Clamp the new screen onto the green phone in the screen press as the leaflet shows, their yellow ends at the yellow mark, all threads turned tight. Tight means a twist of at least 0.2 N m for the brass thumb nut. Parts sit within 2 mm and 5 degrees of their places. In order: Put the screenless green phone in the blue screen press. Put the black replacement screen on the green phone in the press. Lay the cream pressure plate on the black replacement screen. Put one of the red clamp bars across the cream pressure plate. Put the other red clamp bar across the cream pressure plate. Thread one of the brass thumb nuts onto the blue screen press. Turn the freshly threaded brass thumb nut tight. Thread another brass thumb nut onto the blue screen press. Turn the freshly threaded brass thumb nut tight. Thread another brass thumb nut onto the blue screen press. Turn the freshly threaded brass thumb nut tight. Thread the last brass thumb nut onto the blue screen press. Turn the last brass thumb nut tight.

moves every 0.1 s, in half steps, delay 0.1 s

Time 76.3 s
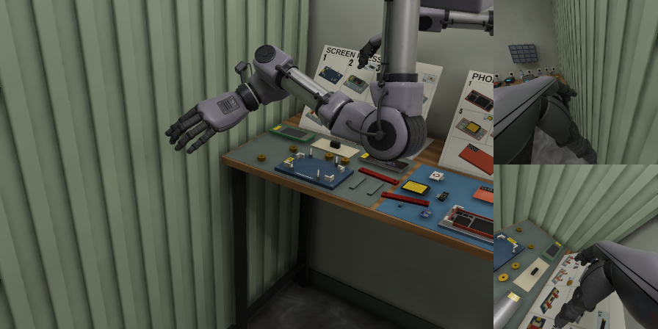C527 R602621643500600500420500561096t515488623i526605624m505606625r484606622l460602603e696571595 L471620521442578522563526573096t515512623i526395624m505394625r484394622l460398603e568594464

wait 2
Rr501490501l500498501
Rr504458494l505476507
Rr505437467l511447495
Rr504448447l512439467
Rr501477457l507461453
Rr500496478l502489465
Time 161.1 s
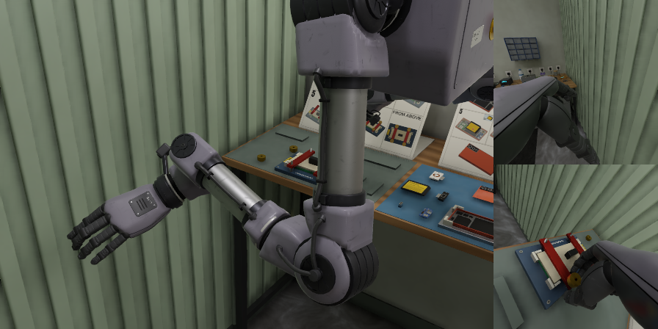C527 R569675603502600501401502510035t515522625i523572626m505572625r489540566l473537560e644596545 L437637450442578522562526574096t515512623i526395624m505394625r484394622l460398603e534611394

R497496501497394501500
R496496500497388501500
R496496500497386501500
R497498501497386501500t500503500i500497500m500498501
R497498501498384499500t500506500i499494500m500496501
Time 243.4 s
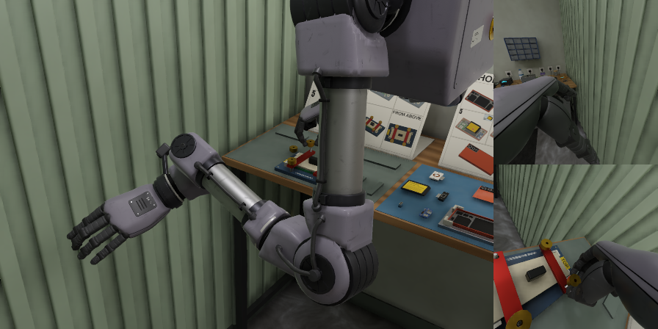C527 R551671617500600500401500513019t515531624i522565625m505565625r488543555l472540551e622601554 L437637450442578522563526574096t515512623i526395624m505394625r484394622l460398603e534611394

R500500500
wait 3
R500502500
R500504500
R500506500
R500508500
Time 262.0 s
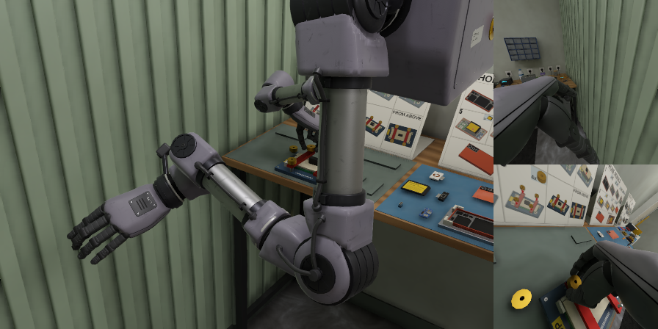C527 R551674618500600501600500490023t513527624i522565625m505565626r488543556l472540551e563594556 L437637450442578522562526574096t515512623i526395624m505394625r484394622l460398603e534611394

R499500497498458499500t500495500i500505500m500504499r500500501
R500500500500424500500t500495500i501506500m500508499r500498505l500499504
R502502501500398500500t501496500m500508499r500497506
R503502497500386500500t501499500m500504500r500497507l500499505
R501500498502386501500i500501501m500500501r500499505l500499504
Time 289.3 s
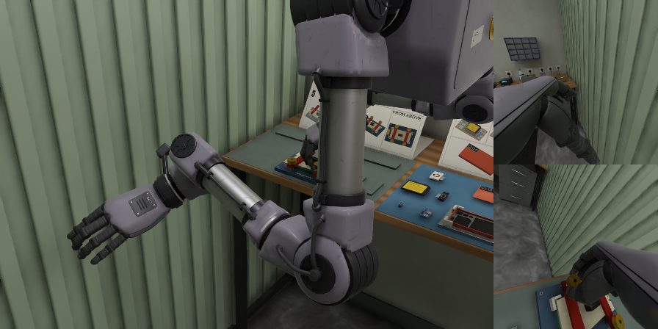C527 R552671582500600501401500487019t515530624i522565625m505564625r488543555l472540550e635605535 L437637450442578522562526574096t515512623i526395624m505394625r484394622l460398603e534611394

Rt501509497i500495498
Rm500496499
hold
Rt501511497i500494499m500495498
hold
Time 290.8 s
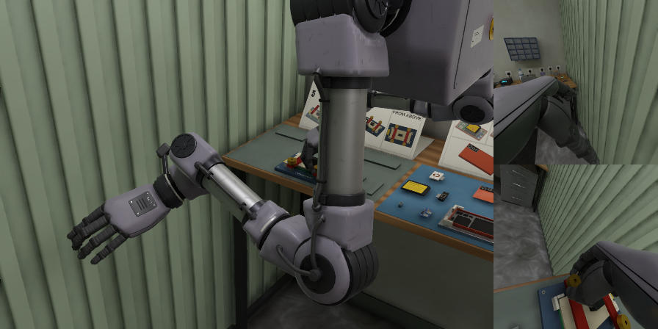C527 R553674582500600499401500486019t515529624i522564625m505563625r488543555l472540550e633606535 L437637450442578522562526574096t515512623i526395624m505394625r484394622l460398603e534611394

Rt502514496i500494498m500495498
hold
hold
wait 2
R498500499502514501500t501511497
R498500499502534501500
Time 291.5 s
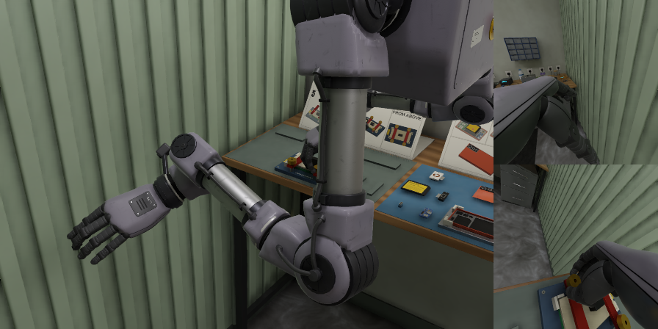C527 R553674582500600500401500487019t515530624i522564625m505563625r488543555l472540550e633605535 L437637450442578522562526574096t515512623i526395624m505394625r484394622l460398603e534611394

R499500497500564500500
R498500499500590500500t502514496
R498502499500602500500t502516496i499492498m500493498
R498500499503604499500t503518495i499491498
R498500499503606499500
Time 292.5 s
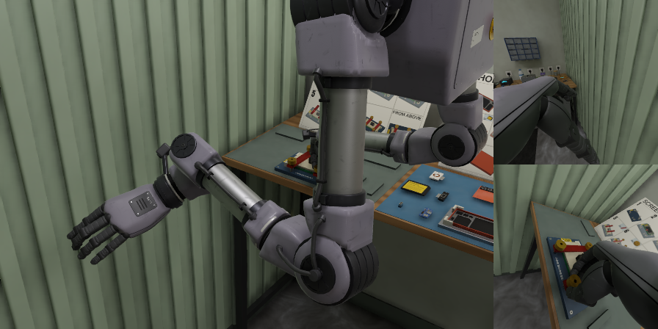C527 R552674582499600500496500600019t514529624i522564625m505563625r488543555l472540550e613614500 L437637450442578522562526574096t515512623i526395624m505394625r484394622l460398603e534611394

R500502500501606498500t502510498i500496499
R499502502501606498500m500496499
R499500502499608497500t502511497i500494499
R499500502498604499500t502509498i500496499m500496499
R499502502498604499500t501503499i500498499m500498499
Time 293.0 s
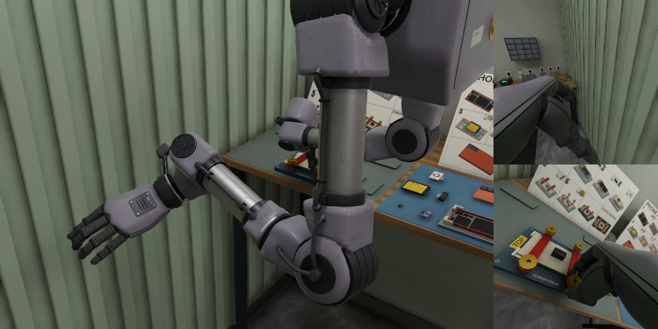C527 R552674582499600501574500568020t514529624i522564625m505564625r488543555l472540550e591615507 L437637450442578522562526574096t515512623i526395624m505394625r484394622l460398603e534611394

R500502500499600497500t500499500i500501500m500500499
R500500500497564497500
Rt500499500i500501500m500501500
R501500498498490499500t501499500i500501500
R501498498498468499500t501497500i500503500m500503500
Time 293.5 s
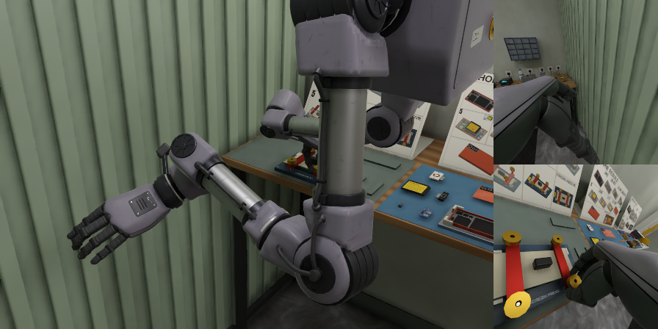C527 R552674582500600501600500510023t514528624i522566625m505566625r488543555l472540550e580613520 L437637450442578522562526574096t515512623i526395624m505394625r484394622l460398603e534611394

R501498498500436500500t501493500i501506500m500507500r500499503l500499503
R500500500500406500500t500495500m500506500r500497506l500499504
R502502496500394500500r500497506l500499504
R501500498500390500500r500498506l500499505
R502500501502390501500r500500505l500499504
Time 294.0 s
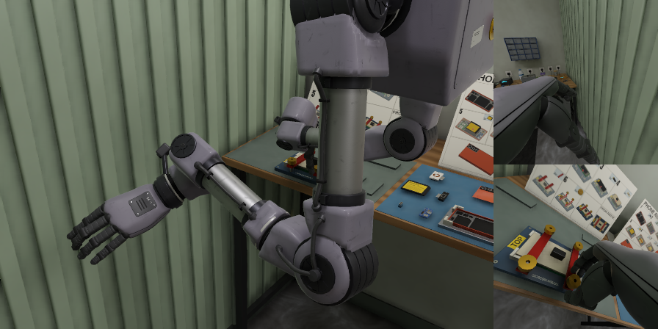C527 R552674582500600500569500572035t515522624i523572625m505572625r489540561l473539555e590615508 L437637450442579522562526574096t515512623i526395624m505394625r484394622l460398603e534611394

R502500501502388501500l500499504
R503500499502390501500r500500502
R500498500501392503500
R502498501499390502500
R502498501499390502500
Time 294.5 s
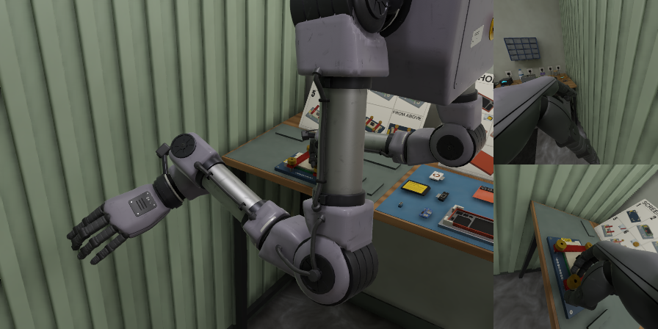C527 R552674582501600500476500597035t515522624i523572625m505572625r489540566l473538559e612614500 L437637450442579522563526574096t515512623i526395624m505394625r484394622l460398603e534611394

R501498503499390502500
R499498502499390502500
R499498502499390502500
R500498500499392502500
R500498500497390501500
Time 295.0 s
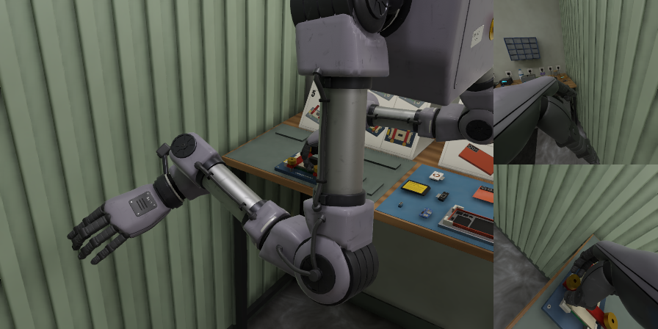C527 R552674582501600501406501534035t515522624i523572625m505572625r489540566l473538559e632610518 L437637450442579522563526574096t515512623i526395624m505394625r484394622l460398603e534611394

R502498501496388500500
R499498502496388500500
R497498501497390501500
R497498501497390501500
R499496502496388500500t500502500i500498500m500499500
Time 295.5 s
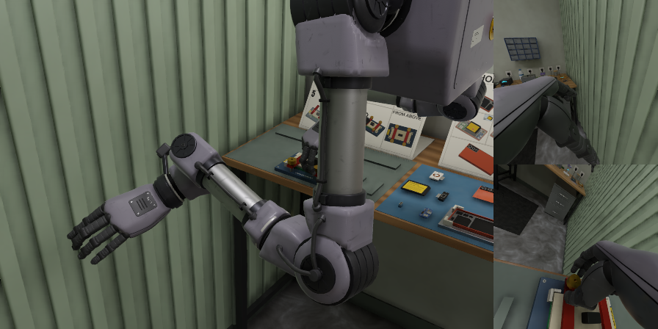C527 R553674582500600502421501439035t515522624i523572625m505572625r489540566l473538559e626606541 L437637450442578522562526574096t515512623i526395624m505394625r484394622l460398603e534611394

R500496500496390498500t500505500i500495500m500496500
R498498499497396497500t500505500
R498498499497434497500t500505500i499495500m500496500
Rt500504500i500495500m500496500
Rt500499500m500496500
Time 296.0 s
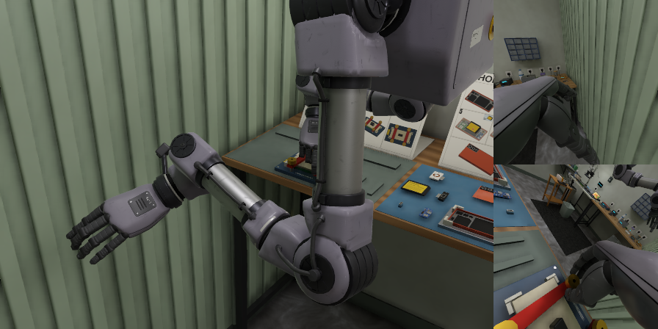C527 R552674582499600500487500401025t515527625i522566626m505568625r489540566l473538559e601608547 L437637450442578522562526574096t515512623i526395624m505394625r484394622l460398603e534611394

R501500498t500501500i500499500m500499501
R498500499500502500500t501508498i500496499m500499499r500500499
R500500500500514500500t501512497i500495498m500498498r500500497l500500497
R502500501500532500500t501510497
R501500498500564500500t501510498i499493499m500497500r500500497
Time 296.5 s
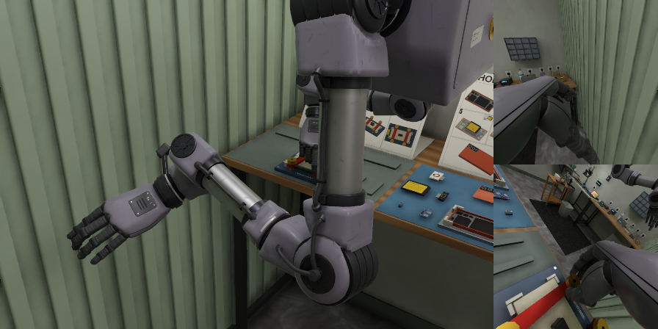C527 R552674582500600500484500401021t515528624i522565626m505565624r489540565l473538559e601608547 L437637450442578522562526574096t515512623i526395624m505394625r484394622l460398603e534611394

R501500498500592500500t502512497i499492498m500496499r500500497l500500498
R501500498499606502500t503514497i499491498l500500498
R500500500501610503500t503515496i499491497m500495498r500500497l500500498
R500500500501608503500t503516495r500501497l500501498
R500500500501608503500t503516495i499490497l500501498
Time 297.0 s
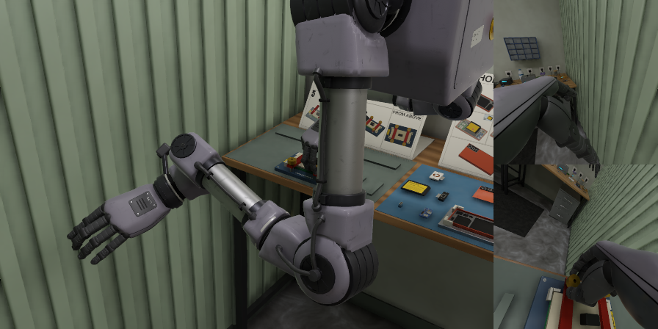C527 R553674582501600500413501450019t514529624i522564625m505563624r489540560l473538554e624606543 L437637450442579522563526574096t515512623i526395624m505394625r484394622l460398603e534611394

R500500500501612503500i499491497r500501498l500501498
R498500499501610503500t503515496r500501498l500501498
R498500499502608501500t503514496
R498500499503608499500
R498500499503612499500r500501499l500501499
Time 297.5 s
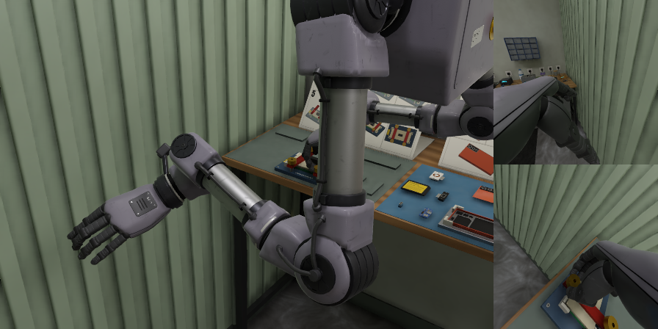C527 R553674582500600499411501545019t514530624i522564625m505563624r488542556l472539552e633609522 L437637450442579522563526574096t515512623i526395624m505394625r484394622l460398603e534611394

R498500499503612499500
R498500499503608499500
R498500499503610499500
R498500499503610499500
R497500501502610496500
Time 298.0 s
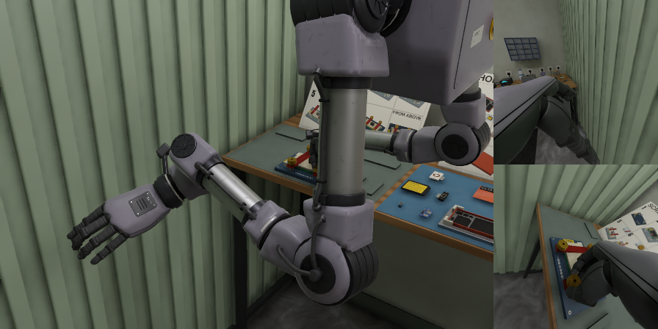C527 R552674582499600499490501599019t514530624i522564625m505563624r488543556l472540551e615614501 L437637450442578522562526574096t515512623i526395624m505394625r484394622l460398603e534611394

R497500501502612496500
R499500502501610498500
R500500500501610498500
R500500500499610497500t502512497i499493498m500497499
R499500502499610497500t501504499i500498499m500499499
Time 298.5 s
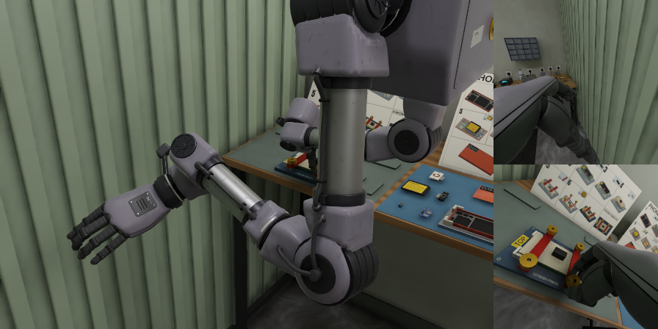C527 R552674582499600501578501562019t514529624i522564625m505563624r488543556l472540551e592615506 L437637450442578522562526574096t515512623i526395624m505394625r484394622l460398603e534611394

R500498500499602497500t500499500i500501500m500501500
R500498500497564497500
Rt501499500i500501500m500501500
R501500498498490499500i500501500m500501500
R501500498500468500500t500497500i500503500m500503500
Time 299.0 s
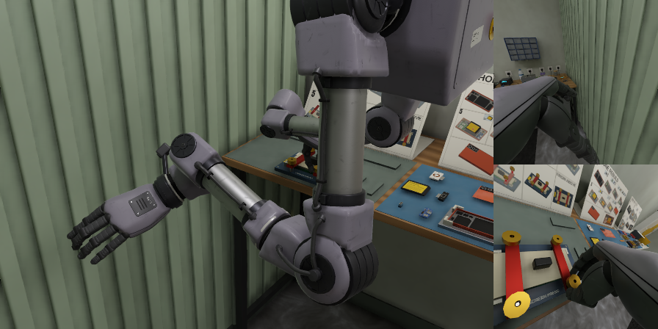C527 R552674582500600500600500510023t514527624i522566625m505565624r488543556l472540551e580613520 L437637450442578522562526574096t515512623i526395624m505394625r484394622l460398603e534611394

R501500498500436500500t500494500i501506500m500506501r500499503l500499502
R500500500500408500500t500494500r500499505l500499504
R501502498500394500500t501497500r500499505l500499504
R501500498500390500500r500499506l500499505
R500500500502392501500r500499505l500499504
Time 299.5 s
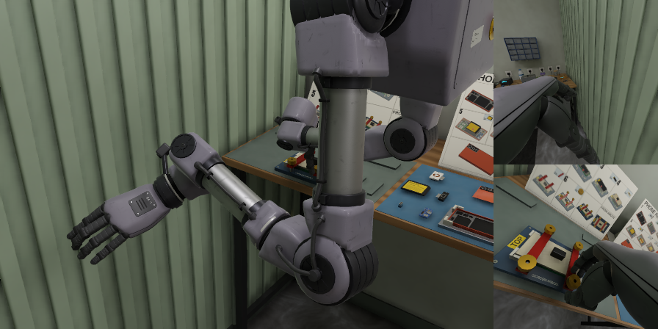C527 R552674582500600499568501573035t515522624i523572625m505571625r488542561l473539555e590615508 L437637450442579522562526574096t515512623i526395624m505394625r484394622l460398603e534611394

R500500500502390501500r500499504l500499504
R503500499502390501500
R502498501501390503500m500501500
R502498501501390503500r500500501
R500498500501390503500
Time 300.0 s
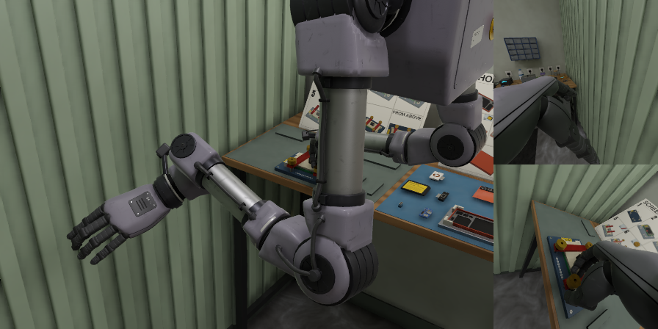C527 R552674582501600500476500597035t515522624i523572625m505572625r489540565l473538559e612614500 L437637450442579522563526574096t515512623i526395624m505394625r484394622l460398603e534611394

R500498500499392502500
R499498502499390502500
R501498503499390502500
R499498502497390501500
R499498502497392501500
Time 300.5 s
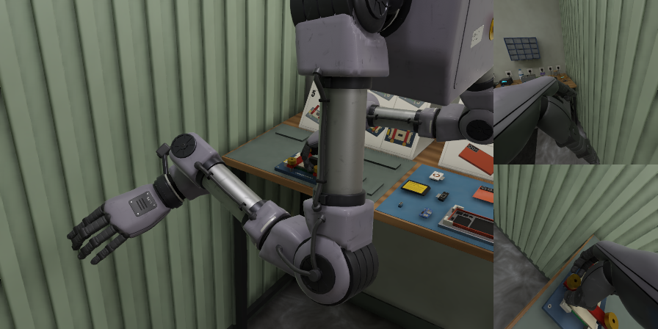C527 R553674582501600501406501533035t515522624i523572625m505572625r489540566l473538559e632610518 L437637450442579522563526574096t515512623i526395624m505394625r484394622l460398603e534611394

R499498502497390501500
R500496500497390501500
R499496502496388500500
R499498502496390500500
R497498501496392498500t500501500i500499500m500499500
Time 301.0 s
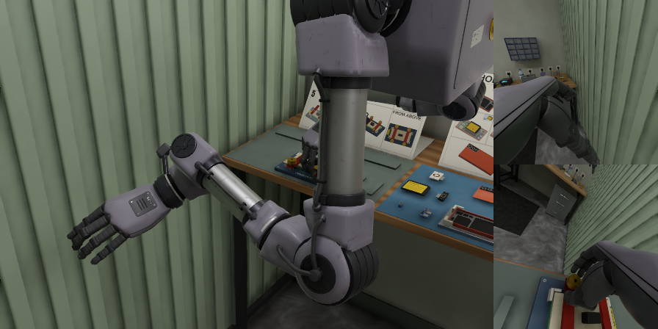C527 R553674582500600502421501439035t515522624i523572625m505572625r489540566l473538559e626606542 L437637450442578522562526574096t515512623i526395624m505394625r484394622l460398603e534611394

R498498499498390499500t500505500i500496500m500496500
R498496499498398499500
R498496499497434497500t500504500i500496500m500496500
R498498499497474497500t500504500i500496500m500496500
Ri500496500m500496500
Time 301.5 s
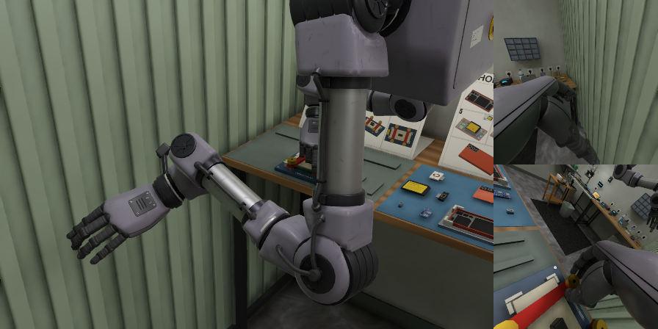C527 R552674582499600500487500401026t515526624i522568625m505568625r489540566l473538559e601608546 L437637450442578522562526574096t515512623i526395624m505394625r484394622l460398603e534611394

Rt500499500i500501500m500501500
R500500500501502498500t501506498i500498499m500499499r500500499
R500500500500514500500t502514496i500494498m500495498r500500497l500500498
R500500500500532500500t502521494i499490498m500491497
R501500498500564500500t502519494r500500497l500500497
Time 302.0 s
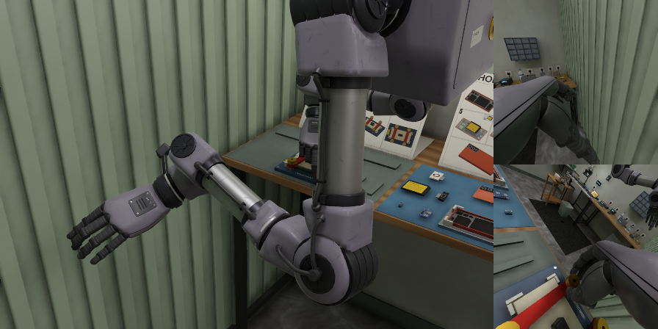C527 R552674582500600500483500401021t515529624i522566625m505565624r489540565l473538559e601608547 L437637450442578522562526574096t515512623i526395624m505394625r484394622l460398603e534611394

R501500498500592500500t503519494i499490497m500492497r500500497
R502500496499608502500t503519494i499489497l500500498
R501500498501610503500r500500497l500500498
R501500498501612503500i499490497m500493498l500500498
R499500497501608503500r500501497l500501498
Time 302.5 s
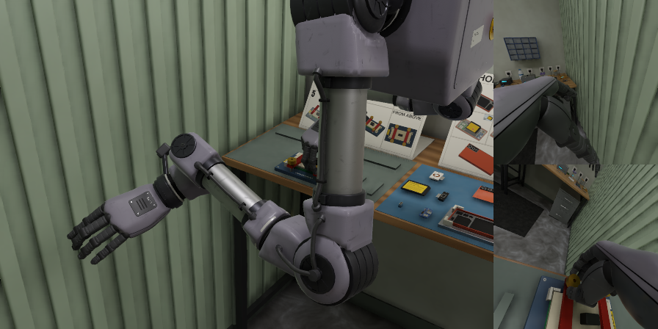C527 R553674582501600500413501451019t514530624i522564625m505563624r489540560l473538555e624606543 L437637450442579522563526574096t515512623i526395624m505394625r484394622l460398603e534611394

R499500497501610503500
R499502497501608503500t504518494i499491497r500501498l500501498
R498502499502610501500
R498500499502610501500t504517495i499492498m500494498r500501498l500501498
R498500499502608501500
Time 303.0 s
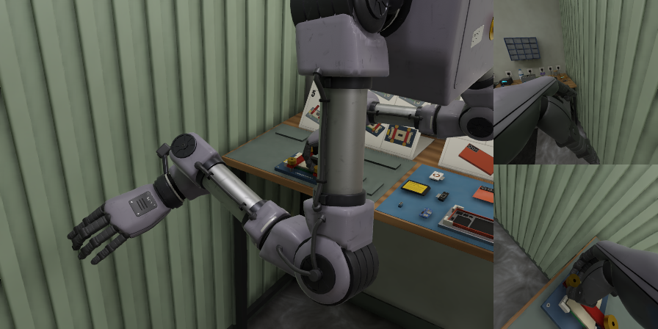C527 R553674582500600499411501546019t515530624i522564625m505563624r488542557l472539552e633609521 L437637450442579522563526574096t515512623i526395624m505394625r484394622l460398603e534611394

R498502499503610499500r500501499l500501499
R496502498503608499500
R496500498503610499500
R497500501503612499500t502516496m500495498
R497502501501610498500
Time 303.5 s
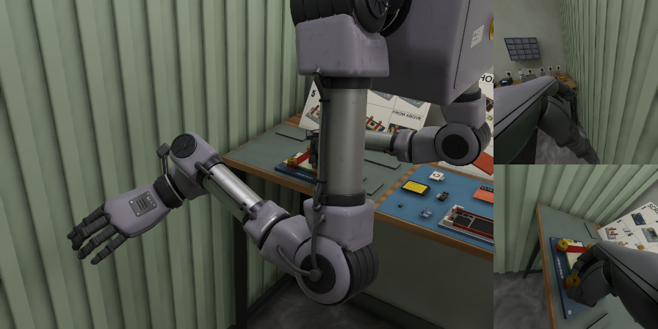C527 R553674582499600499490501600019t515530624i522565625m505563625r488543556l472540551e615614501 L437637450442578522562526574096t515512623i526395624m505394625r484394622l460398603e534611394

R497502501501610498500t502515496i499492498
R497500501501610498500i499493498
R500500500499612497500t504514496m500496498
R500500500499612497500t503510497i500495498m500497498
R499500502499610497500t501504499i500498499m500499499
